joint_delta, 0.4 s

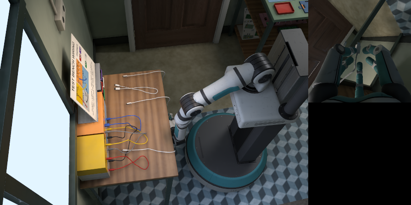R joints -13 110 70 89 -59 -75, 462 -127 528, 21 -83 -51, 97 10 22, 35, tips 0 -26 147, 24 -8 147, 15 20 146, -15 21 146, -25 -8 147. Torso joints 751. Base. Camera 628 781 2360, -5 -49 -87, -99 11 0

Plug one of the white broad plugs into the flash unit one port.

R535521484461500505501i501500501m500500500r500500500l500500500 B500500500
